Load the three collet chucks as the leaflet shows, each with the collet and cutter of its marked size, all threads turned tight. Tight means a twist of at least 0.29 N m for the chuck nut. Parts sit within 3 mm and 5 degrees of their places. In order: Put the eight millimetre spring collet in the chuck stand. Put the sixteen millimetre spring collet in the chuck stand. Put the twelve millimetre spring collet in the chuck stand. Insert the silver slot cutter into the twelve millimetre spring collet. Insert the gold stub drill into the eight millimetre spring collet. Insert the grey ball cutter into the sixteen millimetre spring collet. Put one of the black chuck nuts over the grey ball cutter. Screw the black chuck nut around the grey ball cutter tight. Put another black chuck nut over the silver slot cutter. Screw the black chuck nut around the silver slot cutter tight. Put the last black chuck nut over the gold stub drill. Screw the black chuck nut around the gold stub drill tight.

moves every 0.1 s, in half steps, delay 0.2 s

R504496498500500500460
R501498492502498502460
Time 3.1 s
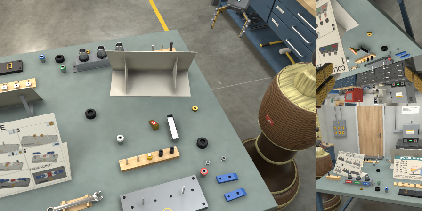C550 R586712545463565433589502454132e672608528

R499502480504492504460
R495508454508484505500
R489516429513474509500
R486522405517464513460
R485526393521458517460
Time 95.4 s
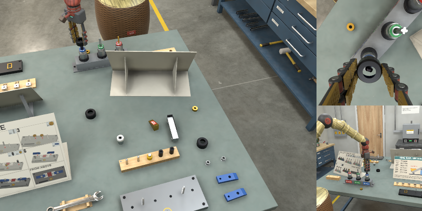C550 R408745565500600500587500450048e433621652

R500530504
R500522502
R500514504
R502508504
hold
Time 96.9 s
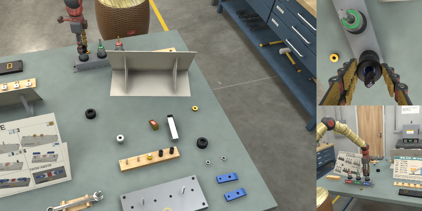C550 R408756565499600500492500400048e432625647

R502496502496620498500
R502496502496618498500
R502496500498618498500
R502496500498618498500
R502496500498620498500
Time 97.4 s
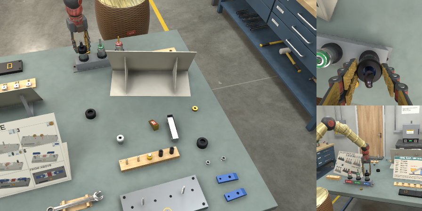C550 R408757565500600500406500466048e431625647

R502496500498620498500
R502496500498618498500
R500496500498618498500
R500496502496618498500
R500496502496618498500
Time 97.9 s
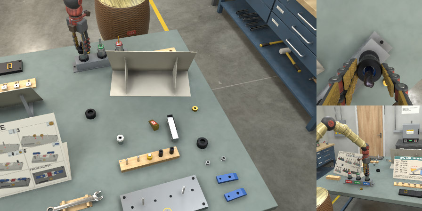C550 R408757565499600500417499555048e431625647

R500496502496618498500
R500496502496620498500
R500496502496620498500
R500496502496618498500
R500496502496618500500
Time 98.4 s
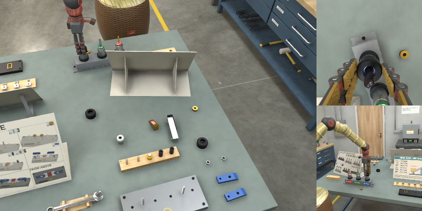C550 R408757565499600501505499600048e431625646

R500496502496618500500
R502494502498618500500
R502494502498618500500
R502496502498612500510
R502496502498572500508
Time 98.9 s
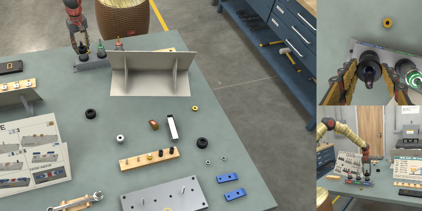C550 R408757565500600500589500546048e431625647

R500496502500530500500
hold
hold
R502496504
hold
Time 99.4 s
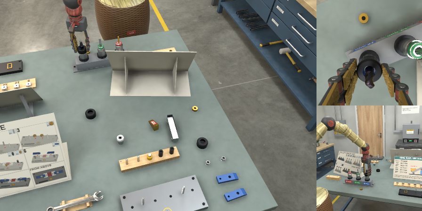C550 R408757565500600500600500495052e431625647

hold
hold
R500498502500452502500
R500498502500406502500
R502496504500380502500
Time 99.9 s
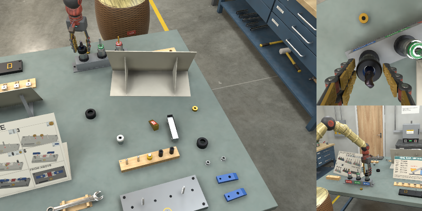C550 R408757565500600500600500495056e431625647

R502496504500380500500
R500496504500378500500
R500496504500378502500
R500496502500380502500
R502496502500380502500
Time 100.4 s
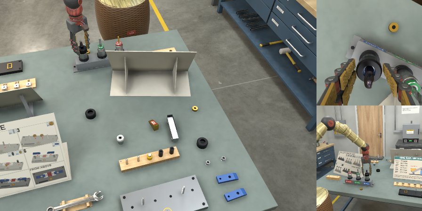C550 R408757565500600500563500578056e431625647

R500498502500380500500
R500496504500378502500
R500496504500378502500
R502496504500378502500
R502498504502380502500
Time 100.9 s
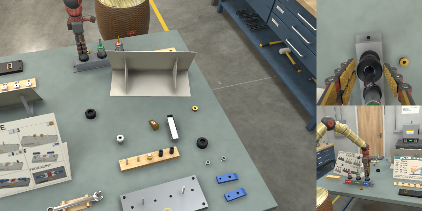C550 R408757565500600499463501593056e431625647

R500498502502380502500
R500496502500378502500
R500496502500378500500
R502496504500380502500
R502496502500380502500
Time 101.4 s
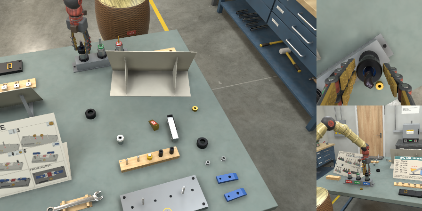C550 R408757565500600500401500512056e431625647

R502496502500378502500
R500496502500378502500
R500498504500380502500
R500496504500380502500
R502496504500378500500
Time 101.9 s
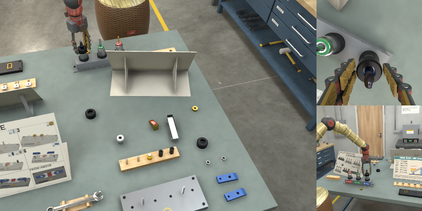C550 R408757565499600500441499419056e431625647

R502496502500386500480
R500498502500426500500
R500496502500470502500
hold
hold
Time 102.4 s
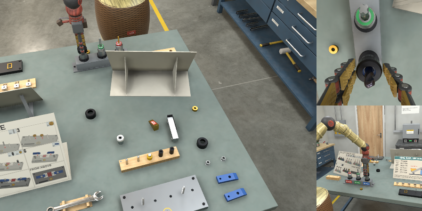C550 R408757565500600499531499405056e431625647

hold
hold
hold
hold
hold
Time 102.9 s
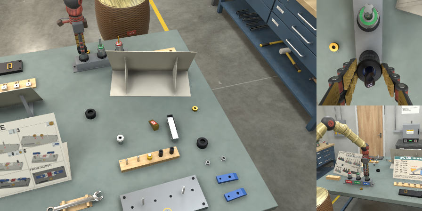C550 R408757565499600500533500405049e431625647

hold
hold
R502498502500546498500
R502498502498594498500
R502498502498620498500
R502498502498622498500
